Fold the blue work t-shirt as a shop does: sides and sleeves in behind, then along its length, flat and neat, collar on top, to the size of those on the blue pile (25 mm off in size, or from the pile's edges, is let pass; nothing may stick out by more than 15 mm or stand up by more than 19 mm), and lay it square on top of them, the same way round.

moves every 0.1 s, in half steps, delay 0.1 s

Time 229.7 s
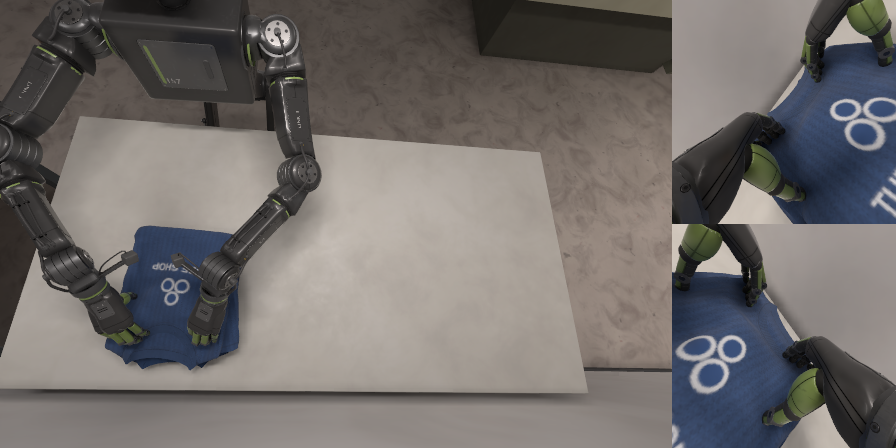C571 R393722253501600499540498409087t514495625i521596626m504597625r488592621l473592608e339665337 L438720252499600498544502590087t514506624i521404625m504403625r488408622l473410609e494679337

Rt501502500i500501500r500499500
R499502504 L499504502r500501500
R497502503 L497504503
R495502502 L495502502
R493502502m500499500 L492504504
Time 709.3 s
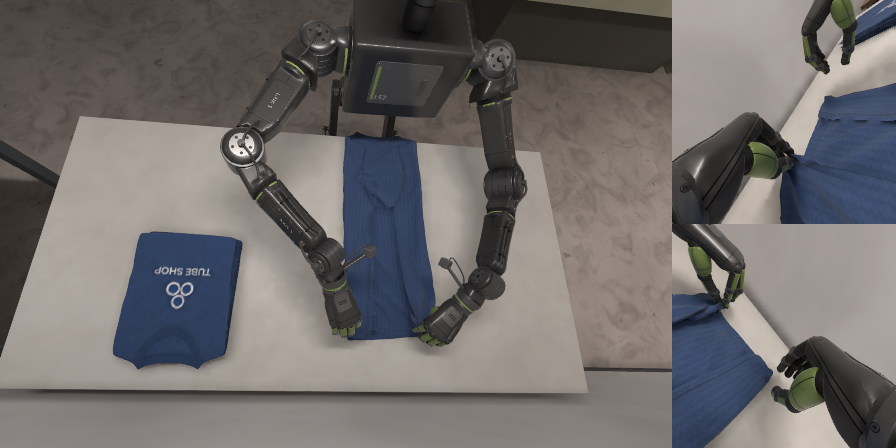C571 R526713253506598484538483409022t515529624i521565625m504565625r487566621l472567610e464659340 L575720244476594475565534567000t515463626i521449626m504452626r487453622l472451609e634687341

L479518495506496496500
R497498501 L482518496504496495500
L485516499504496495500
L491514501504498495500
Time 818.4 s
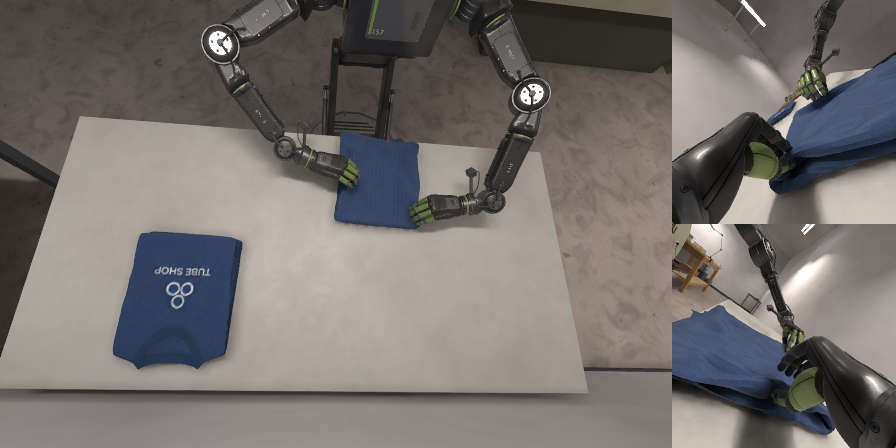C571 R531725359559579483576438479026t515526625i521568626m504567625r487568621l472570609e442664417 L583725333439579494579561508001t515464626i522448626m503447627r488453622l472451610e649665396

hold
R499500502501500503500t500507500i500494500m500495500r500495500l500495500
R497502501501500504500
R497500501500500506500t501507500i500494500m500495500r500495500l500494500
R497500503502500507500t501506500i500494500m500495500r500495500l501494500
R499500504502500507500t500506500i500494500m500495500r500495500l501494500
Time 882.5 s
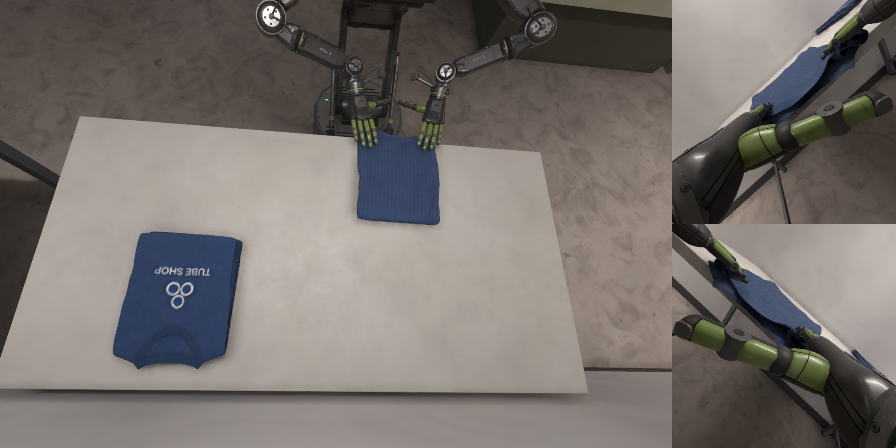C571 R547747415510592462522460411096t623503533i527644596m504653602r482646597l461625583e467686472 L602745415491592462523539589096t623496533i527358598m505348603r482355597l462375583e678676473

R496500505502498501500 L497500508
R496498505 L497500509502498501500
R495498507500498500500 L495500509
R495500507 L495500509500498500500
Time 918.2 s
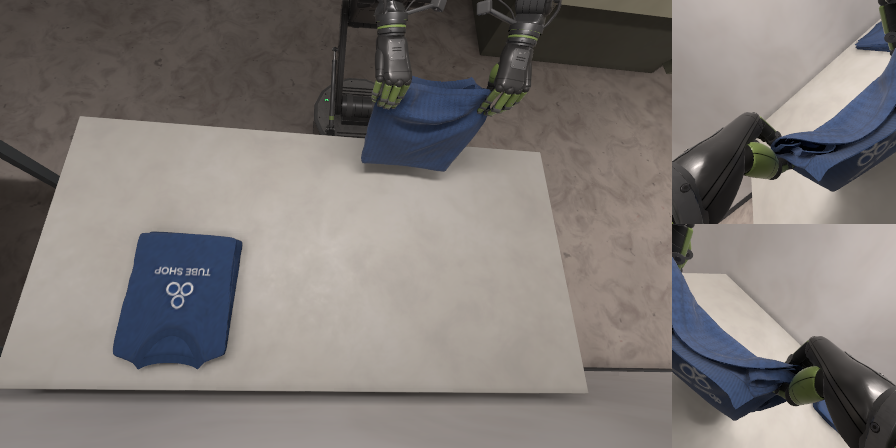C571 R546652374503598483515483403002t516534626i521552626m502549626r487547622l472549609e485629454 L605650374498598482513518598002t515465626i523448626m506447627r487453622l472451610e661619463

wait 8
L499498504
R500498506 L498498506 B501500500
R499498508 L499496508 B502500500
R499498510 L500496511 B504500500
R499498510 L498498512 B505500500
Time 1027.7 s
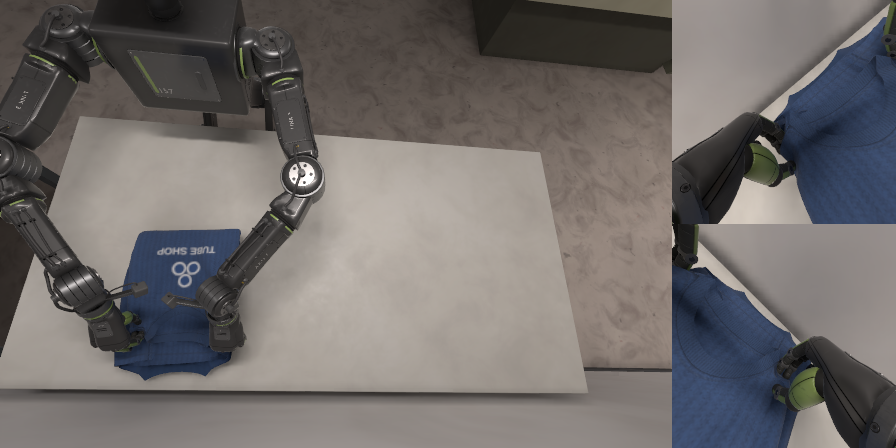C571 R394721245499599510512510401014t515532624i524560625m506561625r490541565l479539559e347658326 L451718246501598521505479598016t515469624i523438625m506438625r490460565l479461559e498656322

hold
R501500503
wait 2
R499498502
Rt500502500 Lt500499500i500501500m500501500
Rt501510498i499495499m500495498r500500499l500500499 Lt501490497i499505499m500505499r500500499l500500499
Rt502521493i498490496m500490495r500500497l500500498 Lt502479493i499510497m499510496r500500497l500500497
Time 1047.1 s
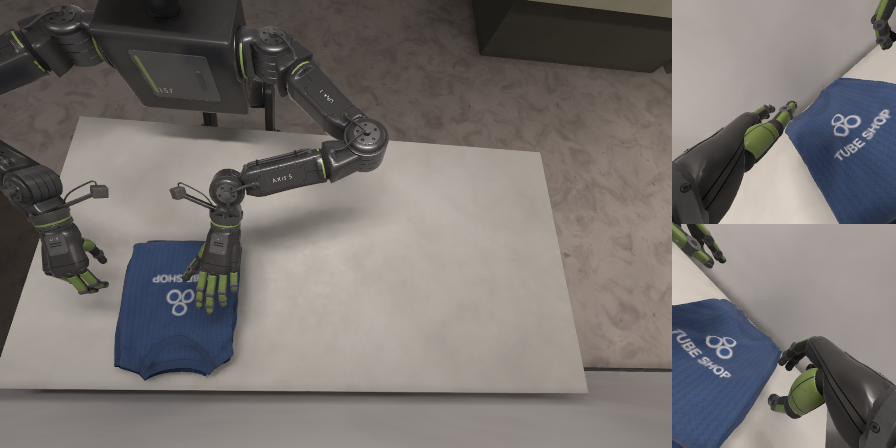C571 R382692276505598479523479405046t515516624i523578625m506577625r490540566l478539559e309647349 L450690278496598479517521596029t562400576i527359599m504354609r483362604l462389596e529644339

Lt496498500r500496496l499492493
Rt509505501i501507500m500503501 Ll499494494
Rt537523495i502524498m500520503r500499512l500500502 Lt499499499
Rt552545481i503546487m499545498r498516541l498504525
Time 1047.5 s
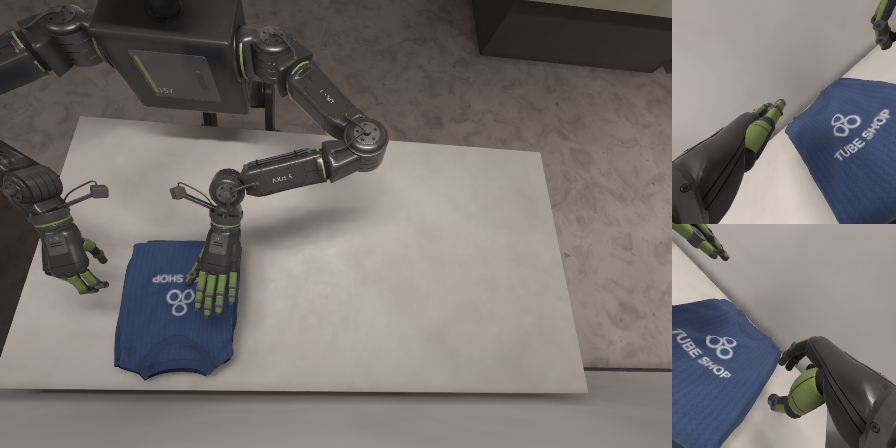C571 R382692276505598479523479405047t521519625i524582625m506580626r490540567l478539559e309647349 L450690278496598479517521596030t556397575i527356597m504347602r483355597l460378586e529644339

Rt541561463i502549479m498560484r493564551l490533544 Lt500500499
Rt506565455i501538476m498547480r493597521l485572530
Rt488545467r495585488l484574502
Ri500509491m499510491l488545485
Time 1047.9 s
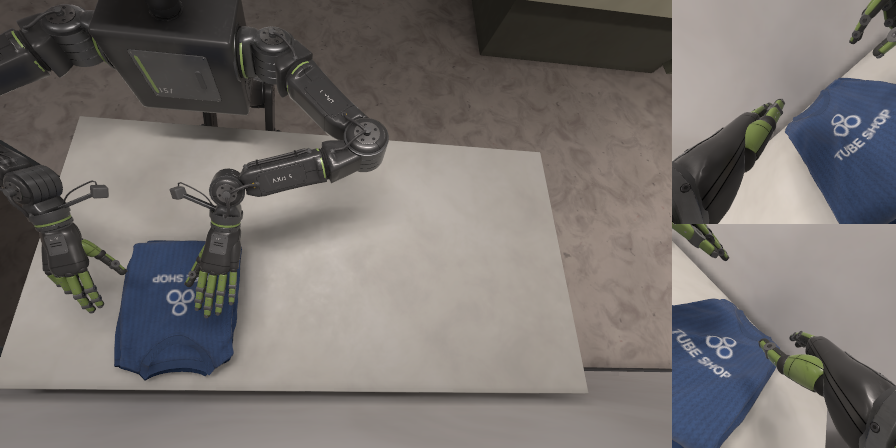C571 R382692276505598479523479405035t570591582i526638603m505644611r483619617l467591604e309647349 L450690278496598479517521596030t556396574i527356597m504347602r483355597l460377586e529644339

Rt491506498m500508492
R499498502t495502501r500504495l498507493 L501498504
R487504506502494501500e492492510 L512504508501506498500
R473512512502488501500t499501499 L526512511503512499500
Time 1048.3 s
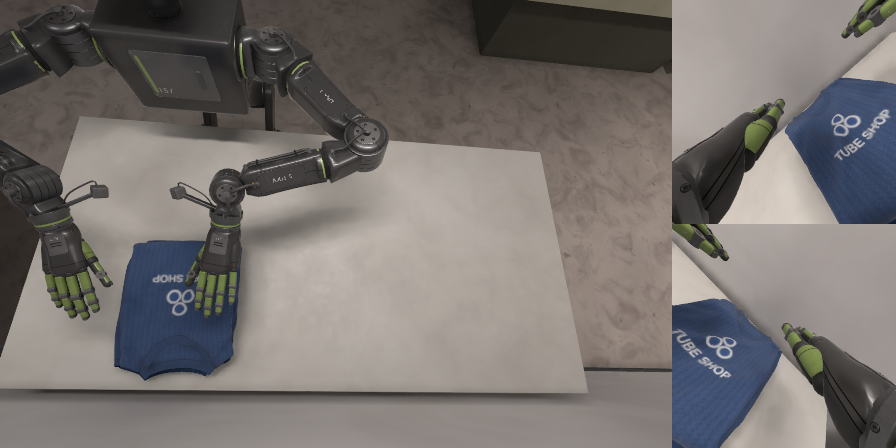C571 R382692276505598480524479405030t556603576i527644597m504653602r482644598l460621587e308646350 L450690278496598479518521596030t556396574i527356597m504347602r483355597l460377586e530644339

R463516515502484501500 L535518515503516499500
R459520515501482503500 L541522517503518499500
R453524513503480503500 L545524518503520499500
R450526514504478501500 L547524517503522499500
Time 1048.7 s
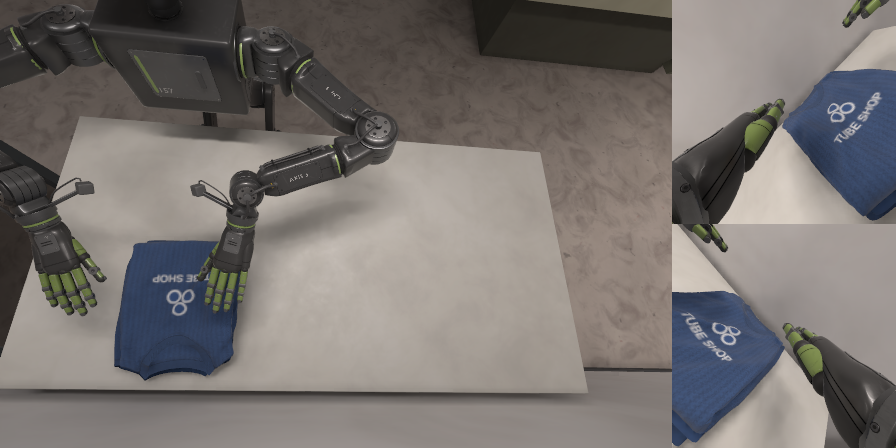C571 R374696279506598482536481409030t556604575i527644597m505653602r482645597l460623586e302647358 L458695281495598482530519593030t556396574i527356597m504347602r483355597l460377586e539647348

R449526514504478501500 L548526515505524498500
R447528513503476503500 L548528513505526498500
R447530511505474504500 L547528512505528498500
R451528508505472504500 L545528510505528498500
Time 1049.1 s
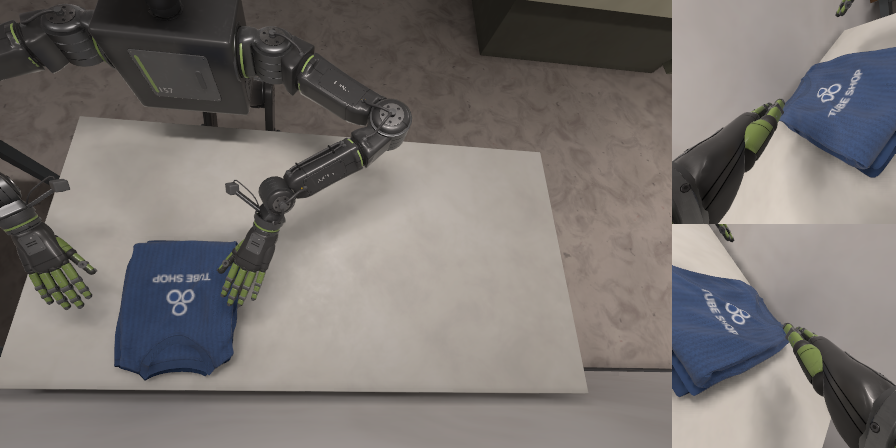C571 R362703282507599486552485416030t556604575i527644597m505653602r482645597l460623586e297649366 L468702284494599487548515587030t556396574i526356597m505347602r483355597l460377586e546648358

R456528506505472504500e494506506 L544528507505530498500e513496524
R461528503505472504500 L541528504503530497500
R469526498505470504500 L538526501503530497500
R479526495505468504500 L535526497505532498500
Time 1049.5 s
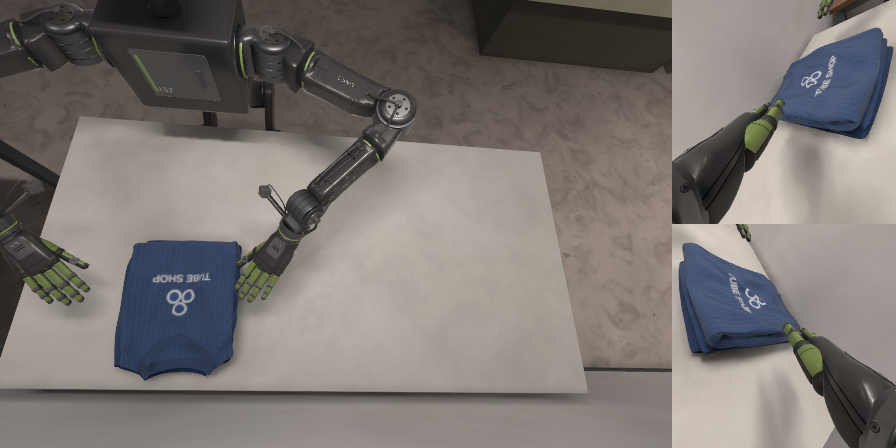C571 R353710283507599492569489429030t556604575i527644597m505653602r482645597l460623586e297651366 L478708286493599491566511574030t556396574i526356597m505347602r483355597l460377586e548648362

R488524492503468503500 L530522494503532497500
R493522489501470504500 L524522492501532496500
R492522487501470504500 L521522488501532496500
R491522484501470504500 L519520488501530496500
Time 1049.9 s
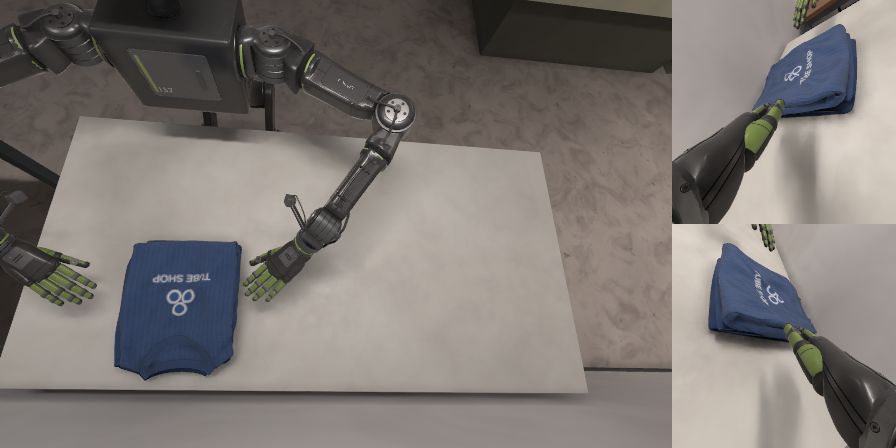C571 R350715280506600496584493447030t556604575i527644597m505653602r482645597l460623586e301655360 L484714284494600496582507557030t556396574i526356597m505347602r483355597l460377586e547652359

R492520480501470504500 L518520485501530496500
R493518478501472504500 L516518484501528496500
R493516478501472504500 L512516483501528496500
R490514480501474504500 L509514480499528496500
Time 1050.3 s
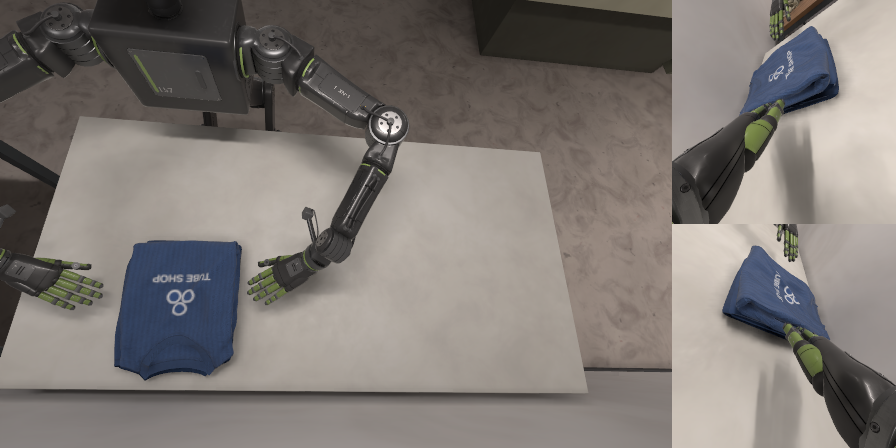C571 R348720276504600498594496467030t556604575i527644597m505653602r482645597l460623586e308659351 L488718280496600498593505537030t556396574i526356597m505347602r483355597l460377586e542655353

R490514480501476504500 L507514479499526496500e470508464
R491512478501476504500 L503512480501522496500e467506461
R493508478501478504500 L501510479501520496500e465508460
R494508481501480503500 L501508479501520498500
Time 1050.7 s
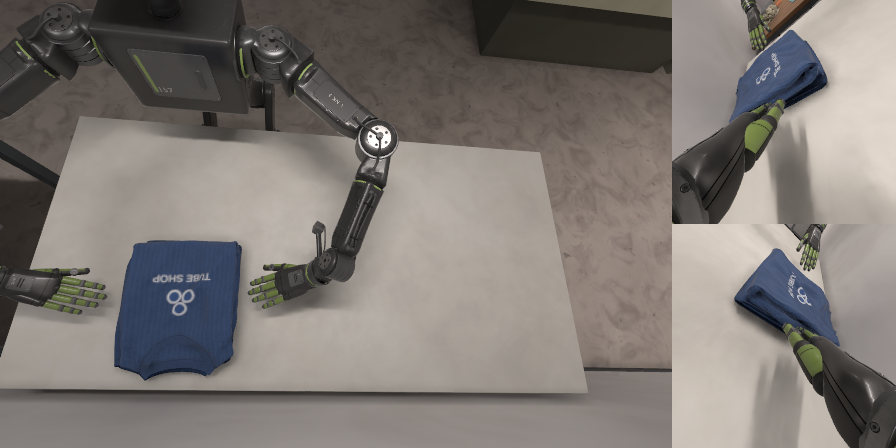C571 R346724271502600499599498486030t556604575i526644597m505653602r482645597l460623586e317661342 L489722275498600499598502519030t556396574i526356597m505347602r483355597l460377586e536657345

R493506483501482503500 L500504481501518498500
R494506487501484504500 L497506484501516498500
R496502492 L499504491501510498500
R500498500500498500500
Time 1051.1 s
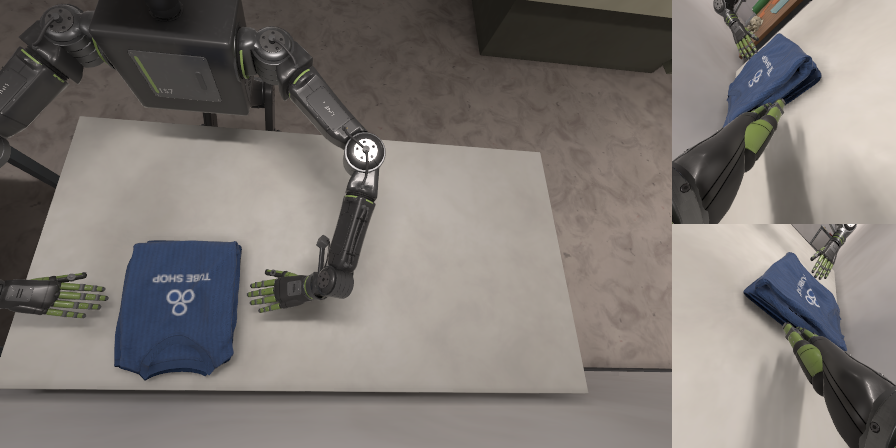C571 R345725267500600500600500498030t556604575i527644597m505653602r482645597l460623586e326663335 L489723270499600500600501506030t556396574i526356597m505347602r483355597l460377586e529659339

L499496502
hold
hold
hold
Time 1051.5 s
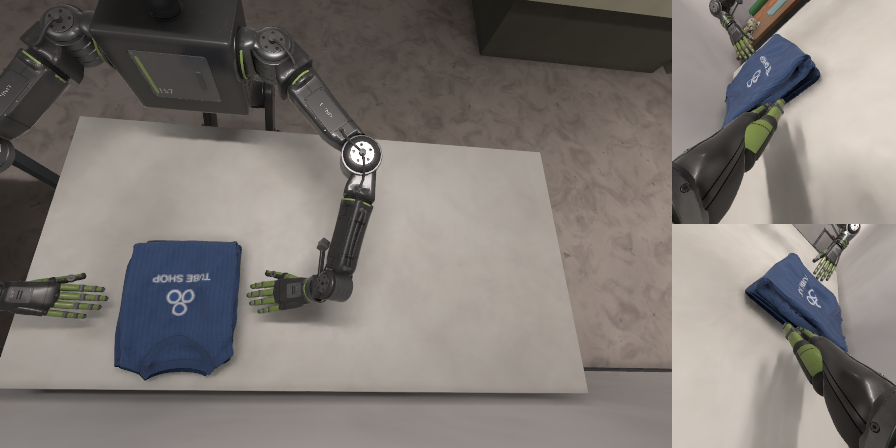C571 R345725267500600500600500499030t556604575i526644597m505653602r482645597l460623586e327663335 L489723270500600500600500506030t556396574i526356597m505347602r483355597l460377586e529659339

hold
L499500502
hold
L499498502
hold
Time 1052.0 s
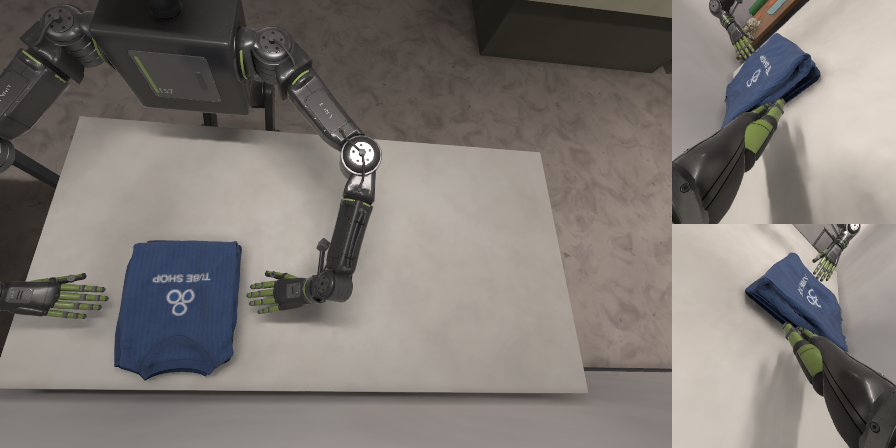C571 R345725267500600500600500498030t556604575i526644597m505653602r482645597l460623586e327663335 L489724270500600500600500506030t556396574i526356597m505347602r483355597l460377586e529659339

hold
R505502510499506497500 L496502511499494502500
R510508519498512495500e462500529 L490508522498486506500
R512510526498518493500e454500535 L487510530497482508500
R515510529498522489500 L484510533497480509500
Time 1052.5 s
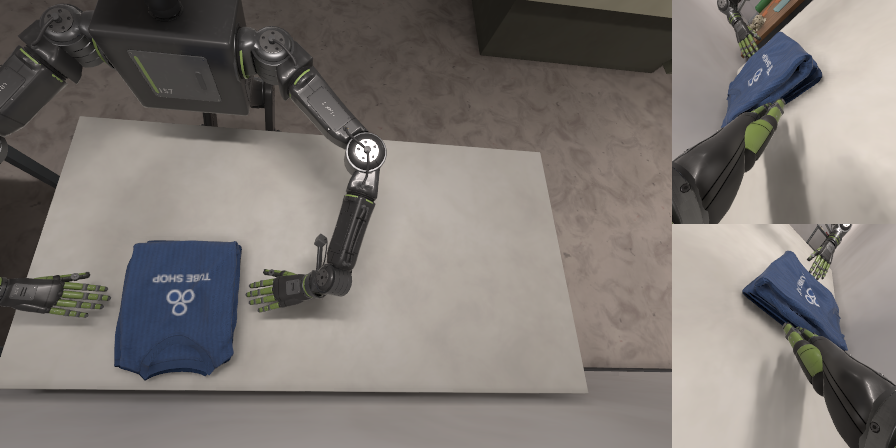C571 R347727269503600499599497490030t556604575i526644597m505653602r482645597l460623586e319663341 L487725273496600499599504514030t556396574i526356597m505347602r483355597l460377586e534660344

R518514532498524489500 L483516536496476511500
R518514532498524489500 L481514536496474511500
R517514531498522489500 L483514536497476509500
R515512529498522489500 L484514535497478509500
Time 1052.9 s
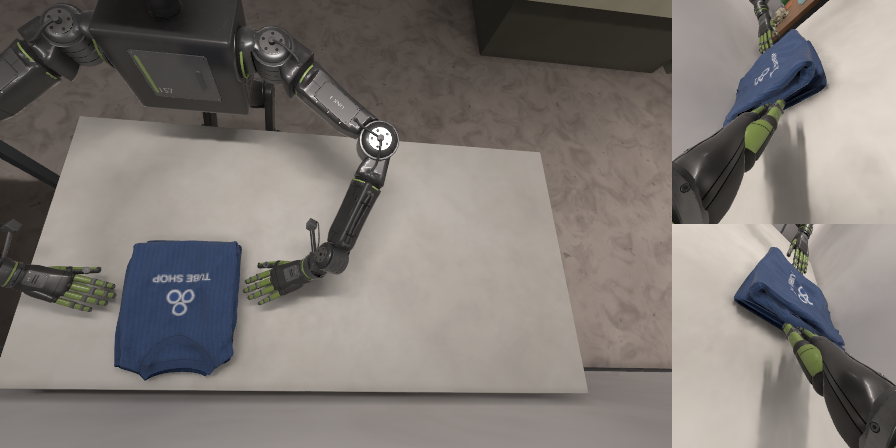C571 R351731276511599496596489473030t556604575i526644597m505653602r482645597l460623586e309665351 L483729281489599495594512532030t556396574i526356597m505347602r483355597l460377586e542661353

R515510524497520490500 L485514531499482510500
R512508521497516490500 L489510526499486508500
R506504513 L495504515499492504500
hold
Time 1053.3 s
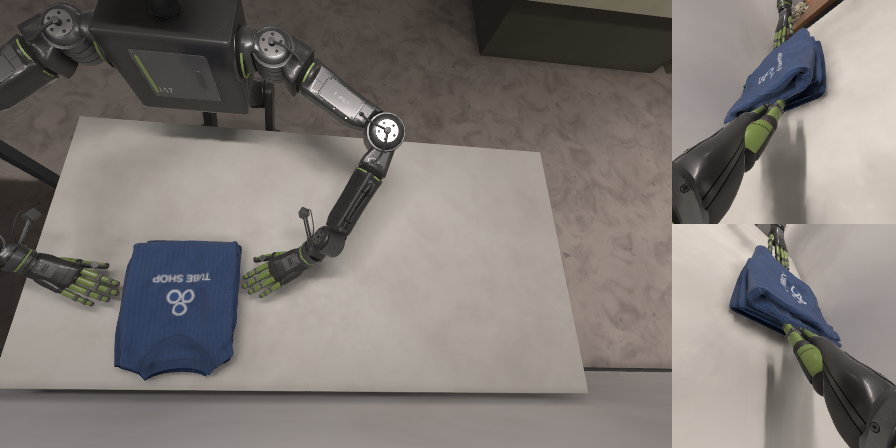C571 R353733280516598493591482462030t556604575i526644597m505653602r482645597l460623586e305666357 L480731286484598493589517542030t556396574i526356597m505347602r483355597l460377586e545662358

R502498501500500500500 L499498502
hold
hold
hold
hold
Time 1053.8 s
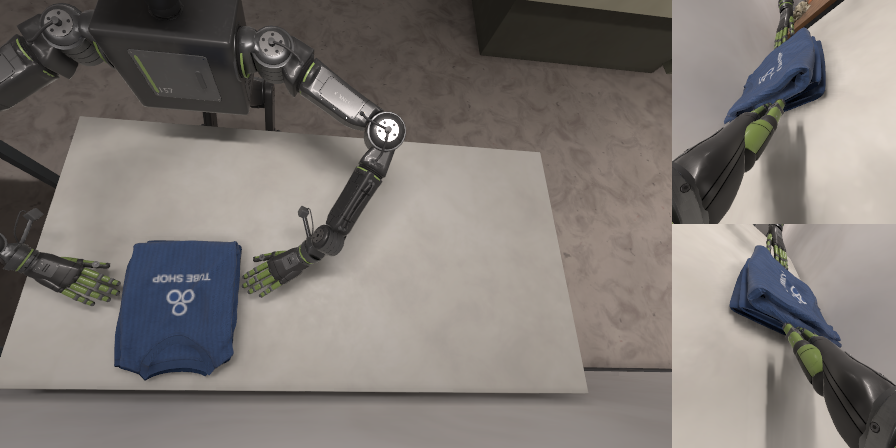C571 R354733280516598493591482462030t556604575i526644597m505653602r482645597l460623586e305666357 L480731286484598493589517542030t556396574i526356597m505347602r483355597l460377586e545662358

R501498503 L497498501
R506498502 L496498501
R508498503 L494498500
R508498503 L493498502
R510498501 L493498502
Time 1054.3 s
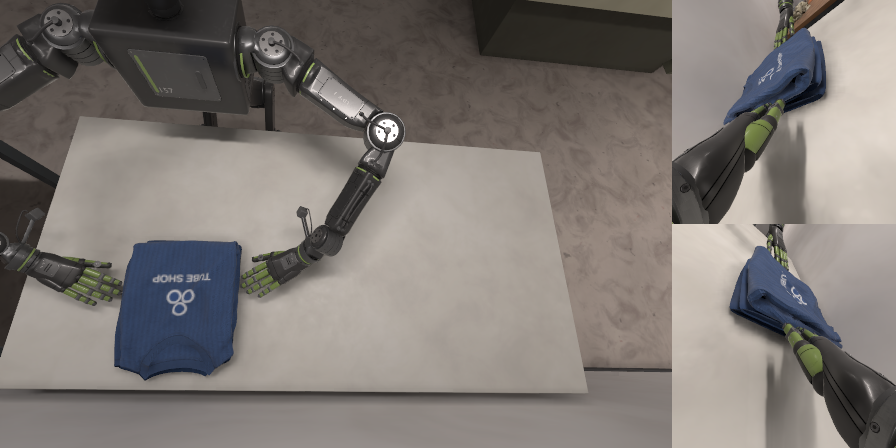C571 R355733280516598493591483462030t556604575i526644597m505653602r482645597l460623586e305666357 L479732286484598493589517542030t556396574i526356597m505347602r483355597l460377586e545662358

R510498501 L493498502
R510498501 L491498501
R512498502 L491498501e496494492
R512498502 L491498501
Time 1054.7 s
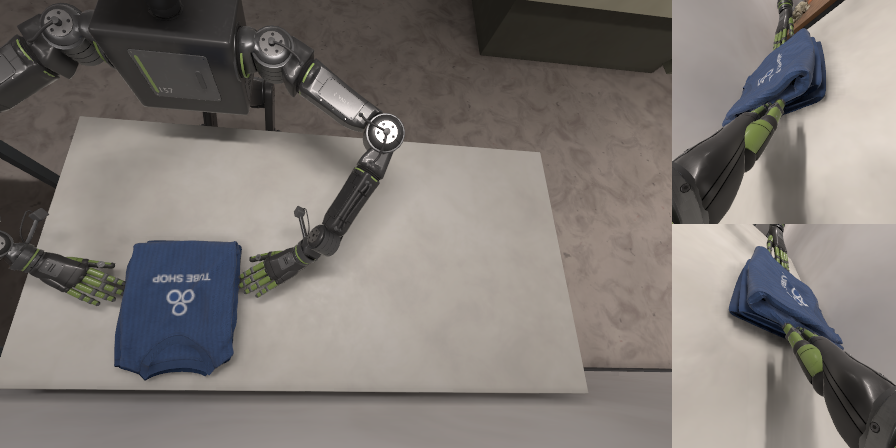C571 R357733280516598493591483462030t556604575i526644597m505653602r482645597l460623586e305666356 L477732286484598493589517542030t556396574i526356597m505347602r483355597l460377586e544661357

R509498503 L493498502
R509498503 L492498504
R508498503 L492498504
R508498503e503492492 L493500502
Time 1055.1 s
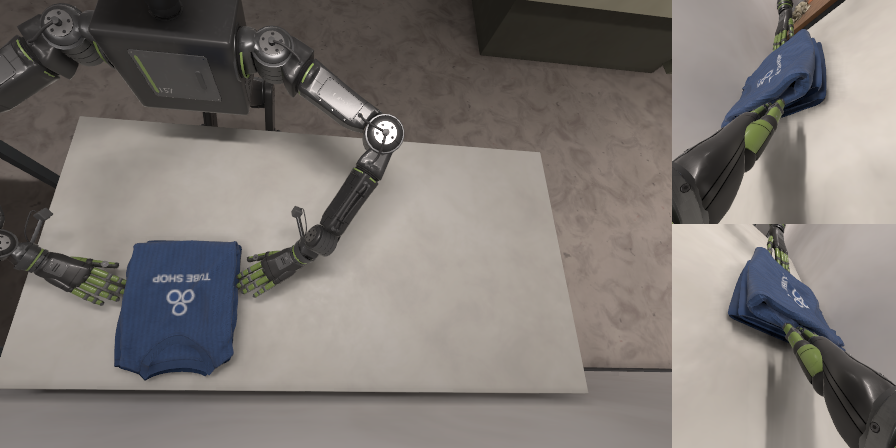C571 R359733280516598493591483462030t556604575i526644597m505653602r482645597l460623586e305667356 L475732286484598493589517542030t556396574i526356597m504347602r483355597l460377586e544661356

R508498503e503492492 L496500501
Re503502497 L497498501
hold
hold
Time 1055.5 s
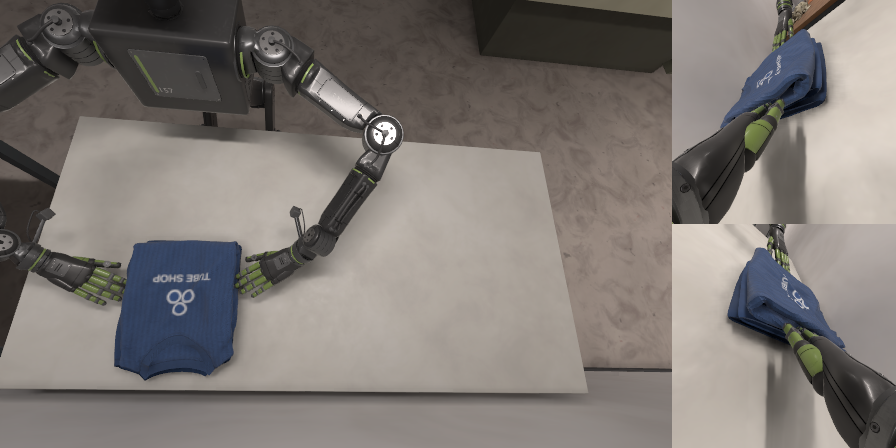C571 R360733280516598493591482462030t556604575i526644597m504654602r482645597l460623586e306666356 L475732286484598493589517542030t556396574i526356597m504347602r483355597l460377586e543661356

hold
R492498504 L505498504
R485498505 L509496505
R483498505 L511496504
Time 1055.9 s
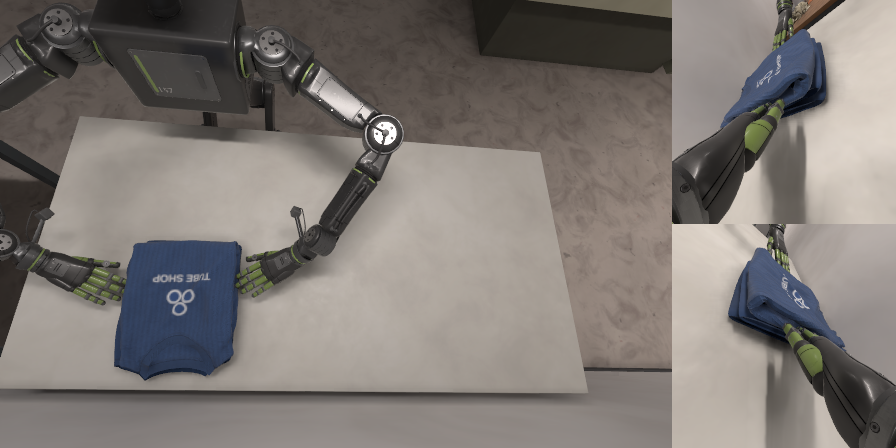C571 R359733280516598493591482462030t556604575i526644597m504654602r482645597l460623586e305666356 L476732286484598493589517542030t556396574i526356597m505347602r483355597l460377586e544661356

R482496502 L512496502
R484496498 L515498499
R484496497 L516498497
R490498492 L517498495
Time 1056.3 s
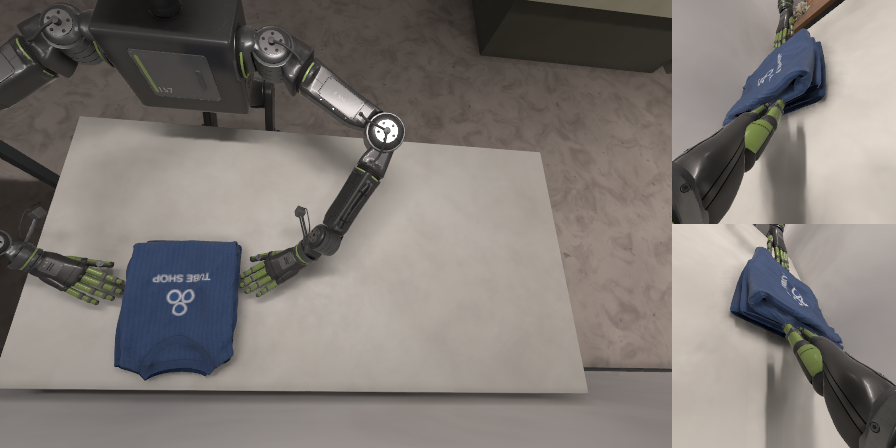C571 R355733280516598493591482462030t556604575i526644597m504654602r482645597l460623586e305666357 L479732286484598493589517542030t556396574i526356597m505347602r483355597l460377586e544661357

R493498485 L516498491
R495498473 L514498479
R495498460 L508496467
R496498452 L503498461
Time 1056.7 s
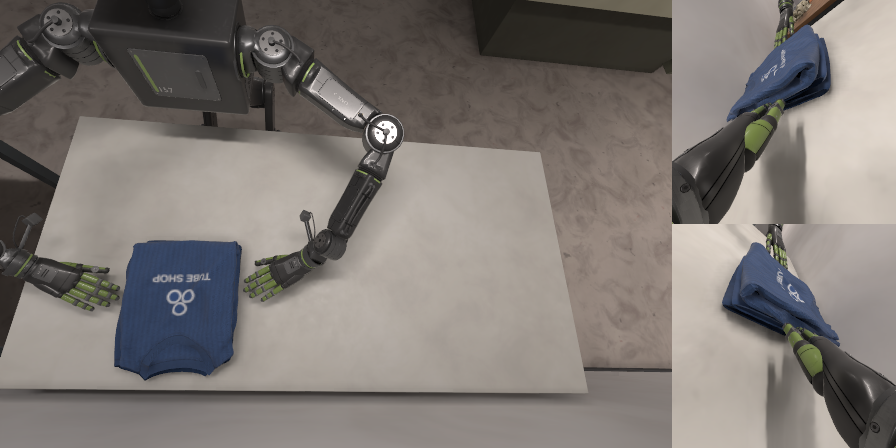C571 R354733274516598493591482462030t556604575i526644597m505654602r482645597l460623586e309668353 L481731281484598493589517542030t556396574i526356597m505347602r483355597l460377586e543663355

R497496448e542502453 L502500458
R500496451 L501498460
R501496460 L501496466e476502470
R501496479 L500496481
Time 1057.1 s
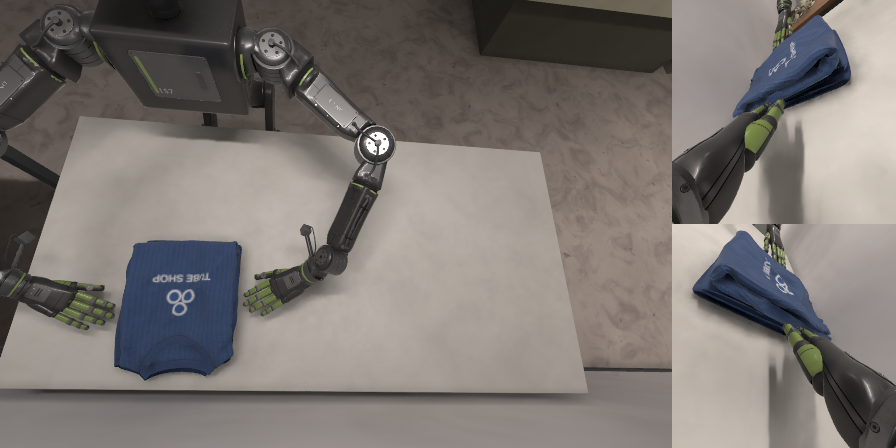C571 R353733263516598493591482462030t556604575i526644597m505654602r482645597l460623586e318669343 L482732272484598493589517542030t556396574i526356597m505347602r483355597l460377586e538664349

hold
L499498502
L499496502
hold
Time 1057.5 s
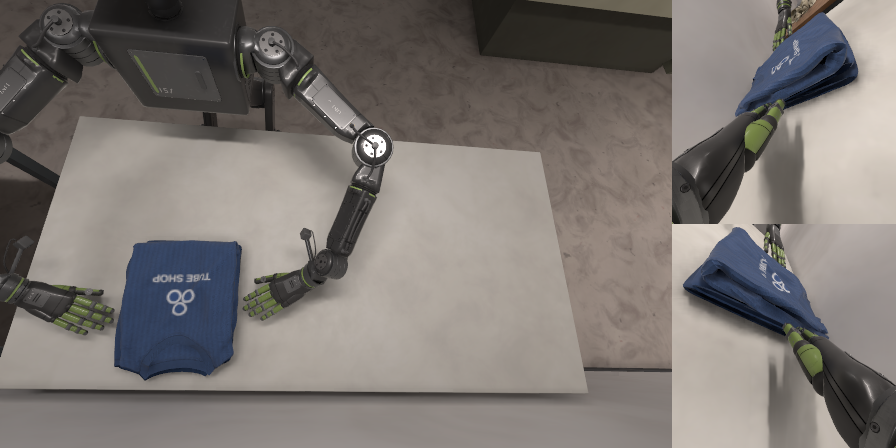C571 R353732262516598493591482462030t556604575i526644597m505654602r482645597l460623586e319668343 L482731271484598493589517542030t556396574i526356597m505347602r483355597l460377586e537664349

hold
R501490503 L499490502499500502500
R501480504499500497500 L501482504499500504500
R501472509498500495500 L500476506496500505500
R502470511498500493500 L496474505496500505500
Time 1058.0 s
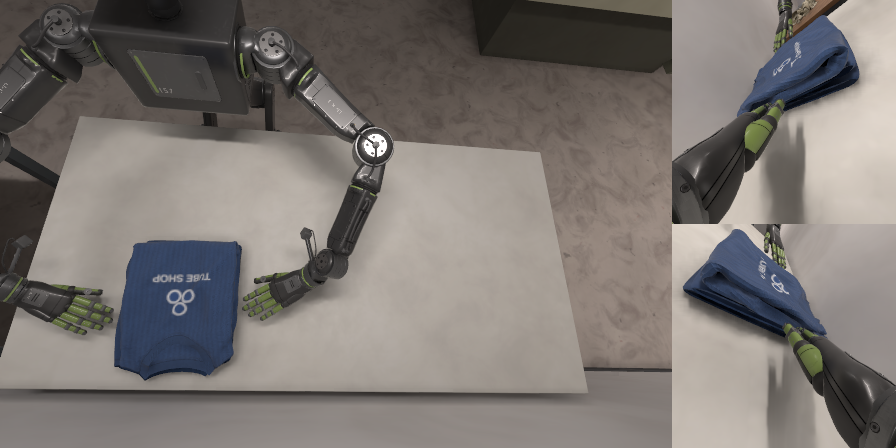C571 R353730262517598493591481462030t556604575i526644597m504654602r482645597l460623586e317667344 L482729271483598492589519541030t556396574i526356597m505347602r483355597l460377586e539664350

R503472516496500492500 L495476507497500508500
R506476519496500492500 L492480510497500508500
R508486524496500492500 L491486514497500508500
R515494529496500492500 L485490518495500507500
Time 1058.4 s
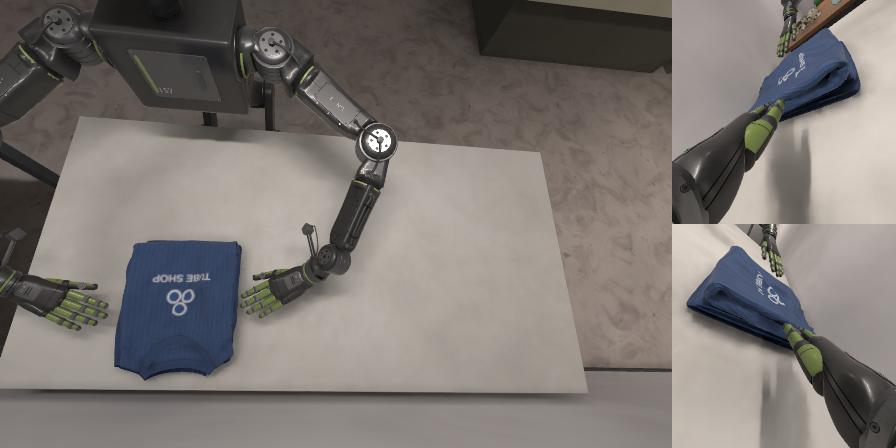C571 R355725266523597490589475463030t556604575i526644597m504654602r482645597l460623586e312667349 L480725273478597489588525541030t556396574i526356597m505347602r483355597l460377586e541663352

R531498532497500490500 L471496528495498507500
R547496536497500490500 L458496536497500509500
R558498540496500492500e485502518 L449496541497500509500
R563498539496500492500e489500513 L444498544495500507500
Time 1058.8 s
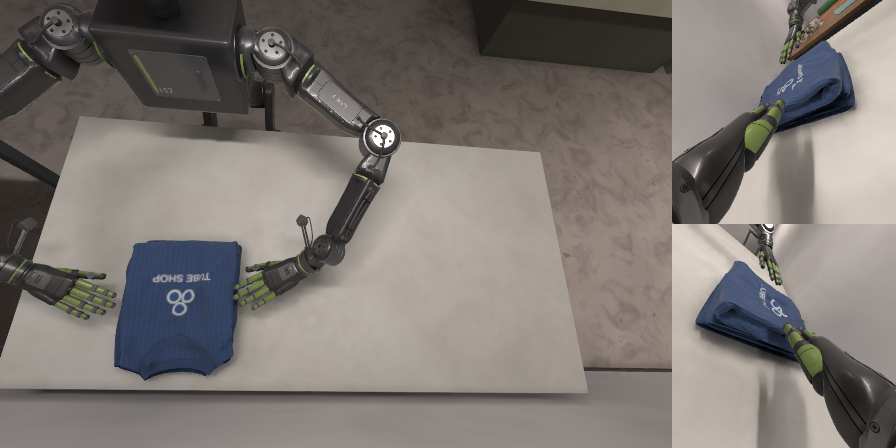C571 R363724272529595488588469463030t556604575i526644597m504654602r482645597l460623586e307668354 L473724279471595487586531540030t556396574i526356597m505347602r483355597l460377586e543664356

R559498536498500493500 L447498543496500505500
R551500531499500496500 L455498537498500506500
R529500519499500497500 L476496521
L493498508e499492496
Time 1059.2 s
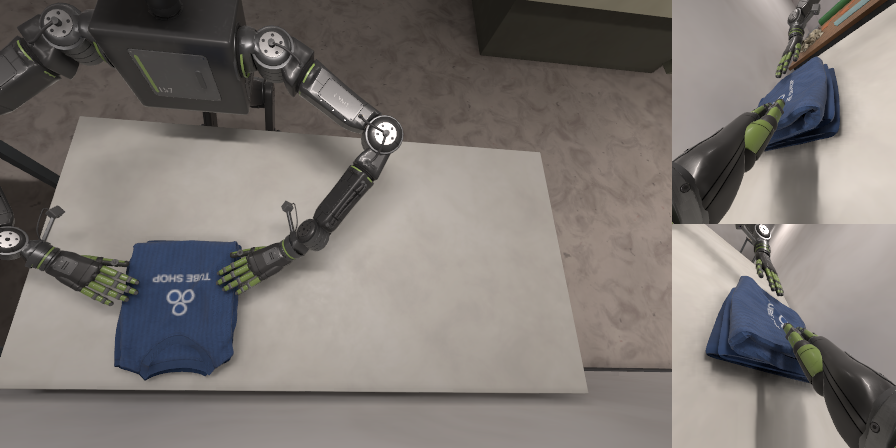C571 R375725279532594486586465464030t556604575i526644597m505654602r482645597l460623586e306668356 L462724287468593485584536540030t556396574i526356597m505347602r483355597l460377586e544664358

Le499492496
R500496500
R500496500 L499498502
R499502502 L499502502
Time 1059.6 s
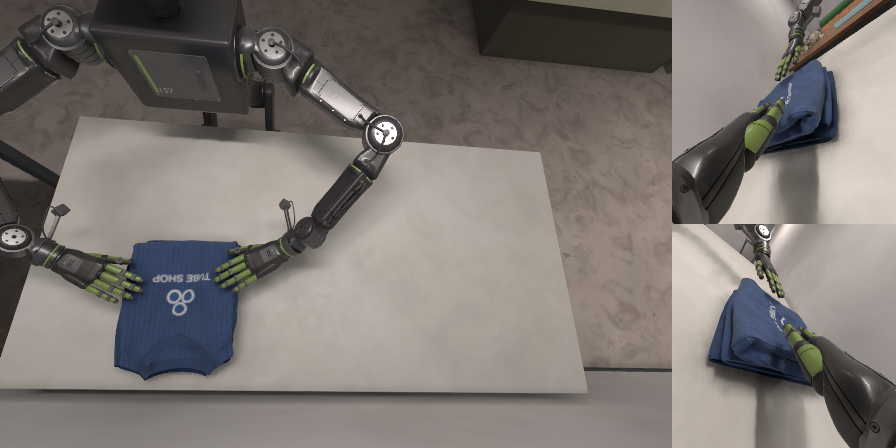C571 R375725279533594486586465464030t556604575i526644597m505654602r482645597l460623586e306668356 L462724287468593485584536540030t556396574i526356597m505347602r483355597l460377586e544663357

R499508502 L499508502
R501512503 L499510502
R501512503 L499512502
R499514502 L501516503
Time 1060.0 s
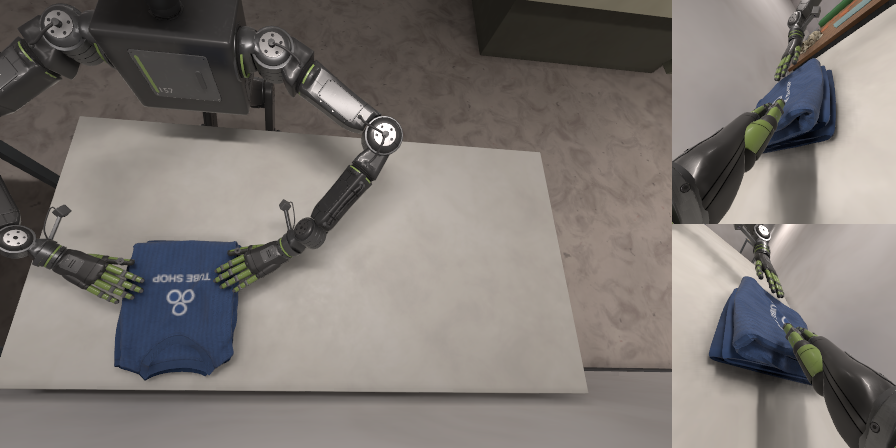C571 R376727279533594486586465464030t556604575i526644597m505654602r482645597l460623586e307670356 L462726287467593485584536540030t556396574i526356597m505347602r483355597l460377586e543665357

R499516502 L501516503
R499518502 L499516502
R499518502 L500516500
R502518501 L502516501
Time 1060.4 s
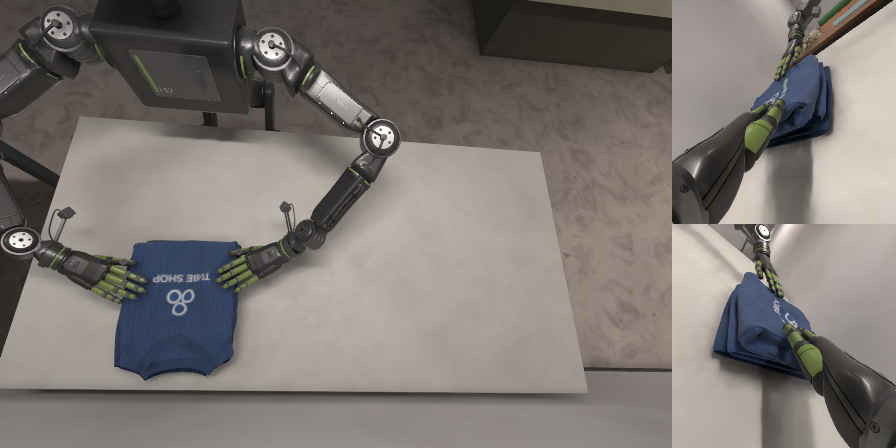C571 R375731279533594486586465464030t556604575i526644597m505654602r482645597l460623586e308672356 L462730287467593485584536540030t556396574i526356597m505347602r483355597l460377586e543667357

R502516501 L501516503
R499516502e506504496 L499516504
R499514502 L499514502
R499510502 L499510502
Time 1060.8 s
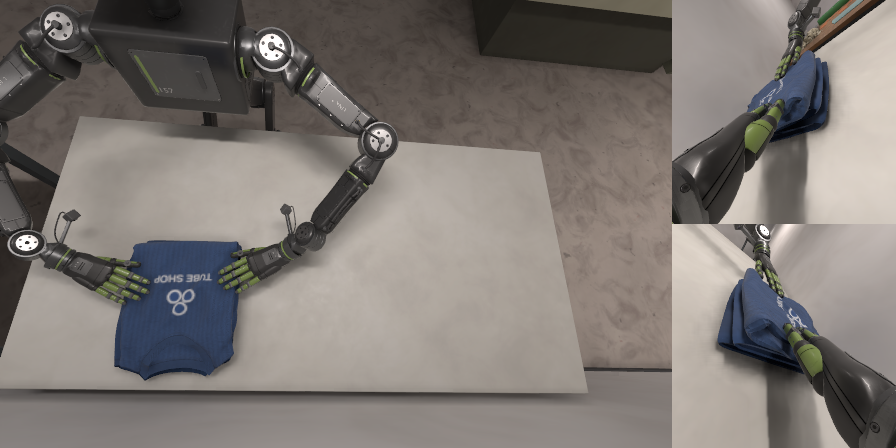C571 R375735279533593486586464464030t556604574i526644597m505654602r482645597l460623585e309674355 L462734287467593485584536540030t556396574i526356597m504346602r483355597l460377586e542670357

R499510502 L499510502
R499506502r500500501 Li501500500r499501500
Rt501500500 Li501500500m500501501
Ri500498501 L501502503r499502501
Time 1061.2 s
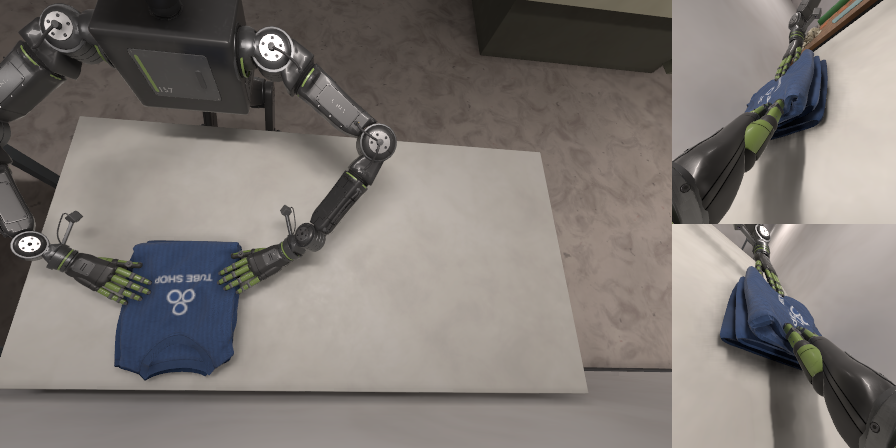C571 R375736279533593486586464464030t556604574i526645596m505654601r482646596l460623585e309675355 L462735287467593484584537540031t556396574i527355596m504346601r482354596l460377586e542671357

Rt501499500m500499501r500499500 Li500502501m500502501
Rr500500499 Lr500502502
R501496503t499500500i501498502r500499501 L501496503
R499490502m499499501 L501490503m500502502r500501502
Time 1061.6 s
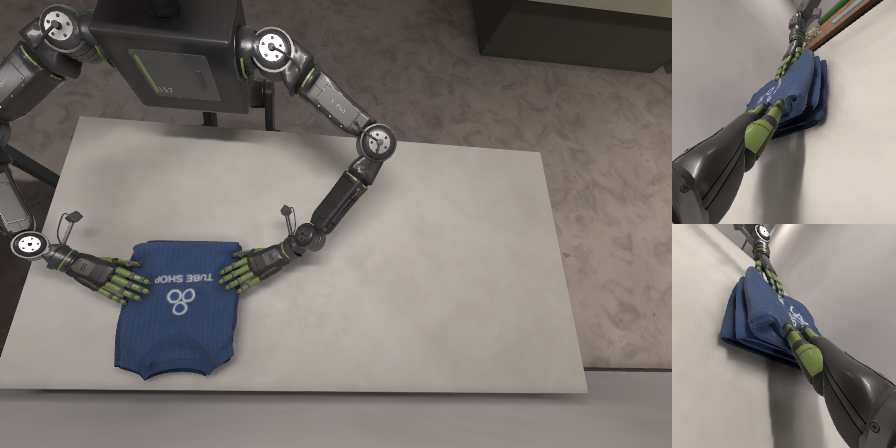C571 R376736279533593486586464464030t556603574i527644595m505654601r482646596l460623585e309675355 L462735287467593484584537540030t556396574i527356596m504346601r482355596l460377586e542671357

R499484504r500498502 L501484503r500501502
R499480502500500500500i500499502r500499501 L499480502m500501502r500501502
R499476502 L499478502r500500501
R499474502i500501500r500501499 L500476500m500499500r500499500
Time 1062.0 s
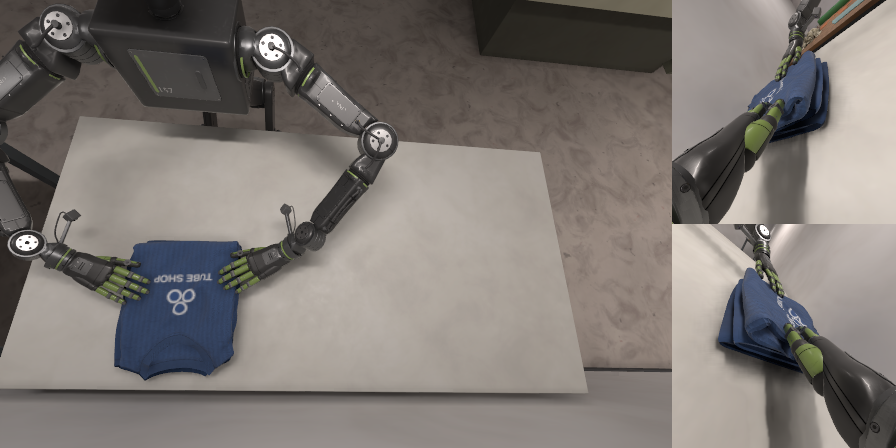C571 R375733279533593486586464464029t555604574i527643598m504653602r482644598l460623585e308673356 L462732287467593485584536540029t556396574i527357597m504348603r482356598l460377586e543668357

R501474503 L500474500
R501476503 L499476502i500499500r500498498
R499476502i500500499 L499478502
R499478502i500501499 L501480503
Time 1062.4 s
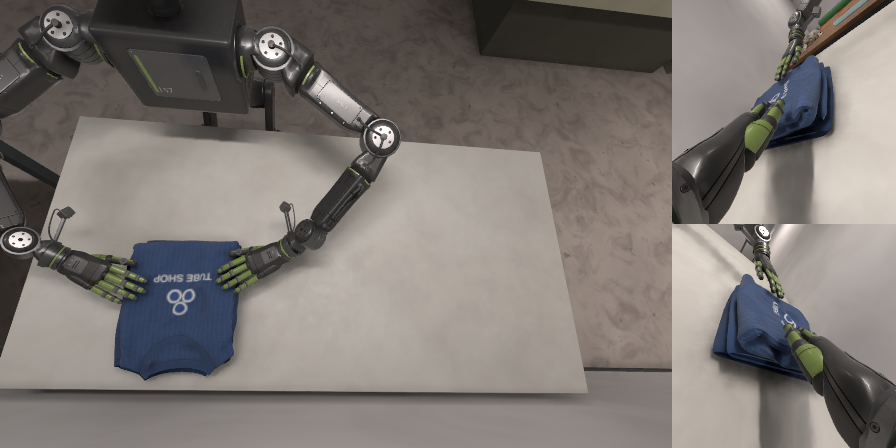C571 R375728279533593486586464464029t555604574i527644597m504653602r482645597l460623585e307670356 L462727287467593485584536540030t556396574i527356596m504347602r482354597l460377586e543666357

R500480500i500500499 L499482502
R500484500 L499484502r500501501
R499490502 L499490502
Lr500501501
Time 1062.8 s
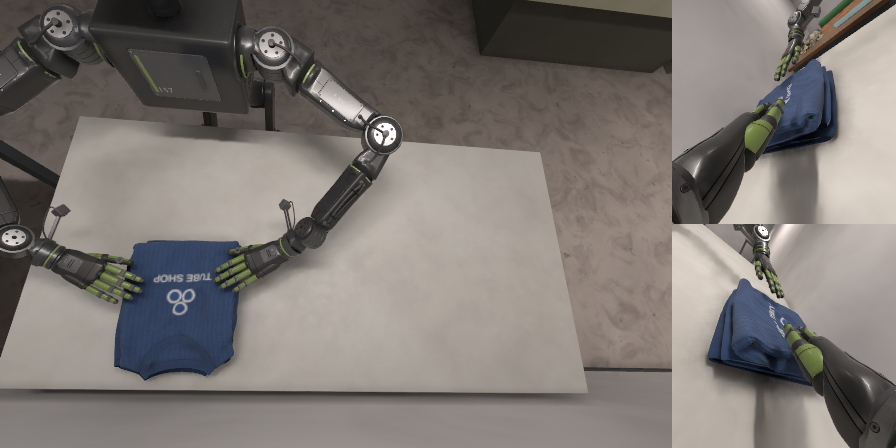C571 R375725279533593486586464464029t555604574i527643597m504653602r482645597l460623585e306669356 L462724287467593485584536540030t556396574i527356597m504347602r482354597l460377586e544664358

R501498503
hold
L500496500
R498490499503506503500 L499490497503494497500e499480491
R498482495504512506500e496470494 L499482491504486495500e497464484
R496474492506518506500 L498474489506482494500
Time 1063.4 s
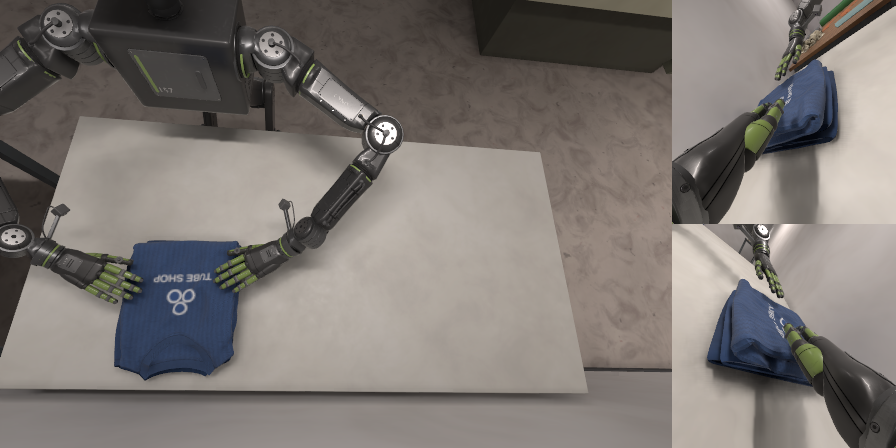C571 R375724279531594486585466461029t555604574i527643596m504653602r482645597l460623585e306666356 L462723286469594485584534543030t556396574i527356597m504347602r482355597l460377586e544660356

R496470492506522506500 L498470487509480493500
R496468492507524509500 L499468485510476491500
R496468492509526512500 L499466485510474491500
R495464490511526512500 L498464482510474491500e477432475
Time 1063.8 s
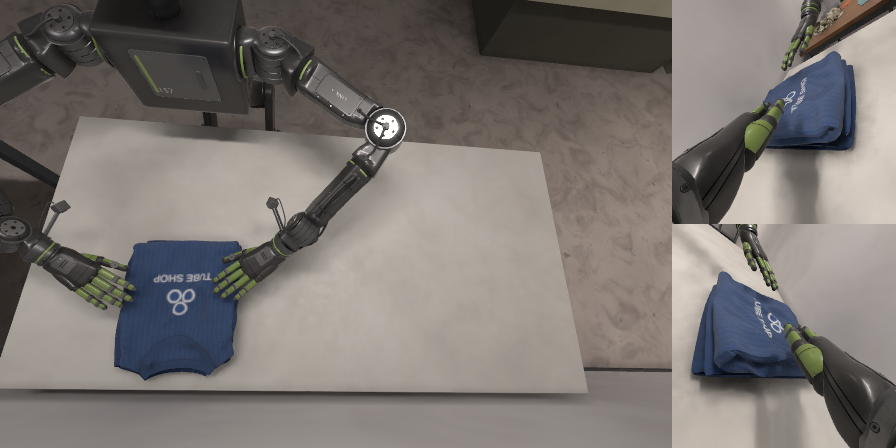C571 R374717276521597487578475443029t555604574i527643596m504653602r482645597l460623585e305655354 L462716282479597487576525561030t556396574i527356597m504347602r482355597l460377586e541646351

R495462490511528510500m501500500 L498462480512472491500e483456483
R496462488509528510500 L500462481512470489500e486476486
R497464490509528510500 L500464481510470489500e481478483
R497466490511528512500 L499464478510472491500
